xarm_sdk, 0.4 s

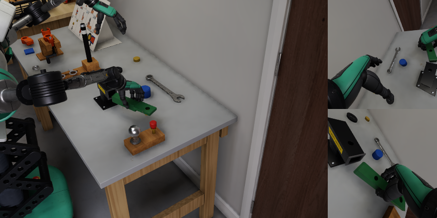R 584 -157 88, 5 -8 -100, 81 59 -1, 26, tips 17 25 124, 22 66 126, 4 66 125, -12 65 122, -27 73 110. L 603 115 301, 0 0 -100, -90 43 0, 96, tips 15 12 123, 21 -106 124, 4 -106 125, -13 -107 122, -28 -104 102. Base. Camera 286 -1305 946, 29 74 -61, 92 -39 -4
right.set_servo_cartesian([583.7, -156.8, 88.5, -179.6, 5.7, 125.9])
right.set_gripper_position(227)
right.move_thumb(16.8, 25.2, 124.3)
right.move_index(21.8, 66.0, 125.7)
right.move_middle(4.0, 65.6, 125.0)
right.move_ring(-12.1, 64.6, 121.8)
right.move_little(-27.3, 73.1, 109.5)
left.set_servo_cartesian([602.5, 114.5, 301.5, 180.0, -0.3, -115.5])
left.set_gripper_position(850)
left.move_thumb(15.1, 12.0, 123.1)
left.move_index(21.1, -105.7, 124.2)
left.move_middle(4.0, -106.2, 125.3)
left.move_ring(-12.5, -106.9, 121.6)
left.move_little(-28.1, -104.4, 102.2)
base.move(0.0, 0.0, 0.0)

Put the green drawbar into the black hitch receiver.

right.set_servo_cartesian([572.8, -159.5, 94.3, -179.3, 6.0, 119.5])
right.set_gripper_position(94)
right.move_thumb(14.8, 62.2, 108.3)
right.move_index(20.2, 44.4, 117.8)
right.move_middle(4.0, 56.6, 122.0)
right.move_ring(-12.1, 59.2, 120.0)
right.move_little(-27.3, 72.0, 109.5)
left.set_servo_cartesian([601.2, 114.9, 302.2, 180.1, -0.3, -115.5])
